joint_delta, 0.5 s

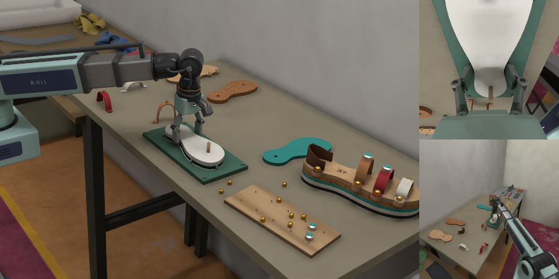R joints 42 101 74 74 0 -100 48, 499 -397 39, 0 0 -100, -100 0 0, 68. Torso joints 701. Base. Camera -339 -1517 795, 56 68 -48, 79 -61 7

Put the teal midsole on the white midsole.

R502509501501503491497505
